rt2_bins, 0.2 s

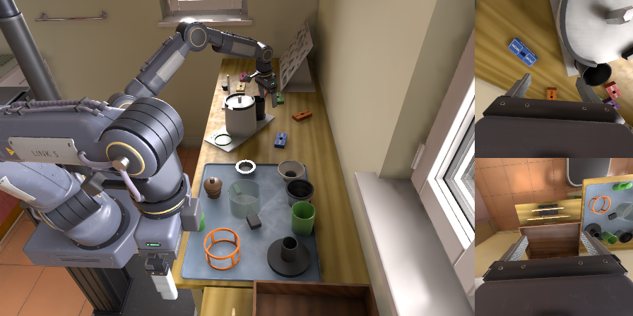R 390 -419 478, 0 0 -100, 0 100 0, 110. L 539 573 164, 12 5 -99, -52 85 -2, 92. Base. Camera 519 -694 909, -8 76 -65, 100 7 -5

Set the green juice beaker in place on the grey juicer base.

0 128 128 128 128 128 128 0 140 94 135 131 124 129 41 128 128 128
